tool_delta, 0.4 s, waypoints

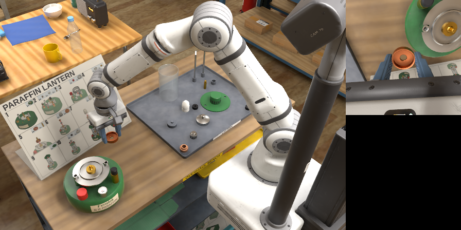R -205 898 835, 1 100 0, -80 1 -60, 43. Base. Camera 1074, 0 69 72, 100 0 0

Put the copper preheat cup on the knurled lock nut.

R531589503499500497491 B501500499
